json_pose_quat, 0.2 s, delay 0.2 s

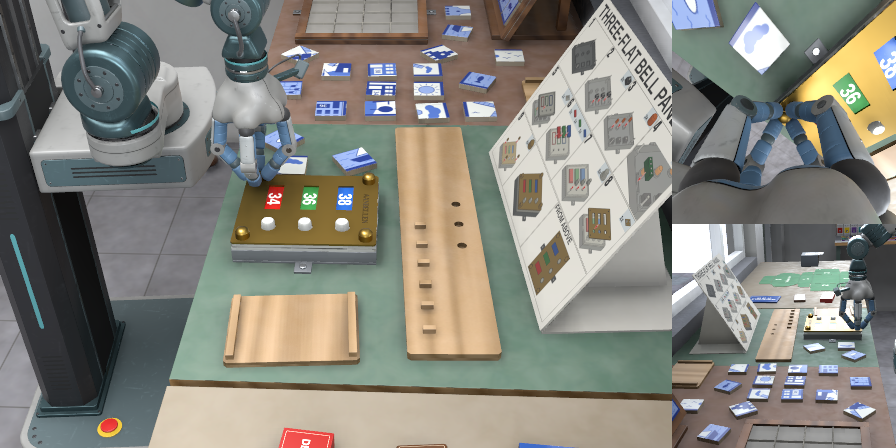R 263 -192 54, -1 0 -100, -8 -100 0, 13, tips 0 -15 156, 16 0 157, 0 17 157, -16 0 157. Base. Camera 381 -1247 725, 0 81 -59, 100 -2 -3
{"arm": {"position": [0.263, -0.192, 0.054], "rotation": [0.000, 0.999, -0.038, -0.005], "gripper": 0.013, "thumb": [0.000, -0.015, 0.156], "index": [0.016, 0.000, 0.157], "middle": [0.000, 0.017, 0.157], "ring": [-0.016, 0.000, 0.157]}, "base": [0.000, 0.000, 0.000]}

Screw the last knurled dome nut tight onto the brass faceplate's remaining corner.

{"arm": {"position": [0.263, -0.193, 0.053], "rotation": [0.001, 0.865, -0.502, -0.002], "gripper": 0.000, "thumb": [0.000, -0.010, 0.154], "index": [0.006, 0.000, 0.152], "middle": [0.000, 0.006, 0.152], "ring": [-0.004, 0.000, 0.151]}}
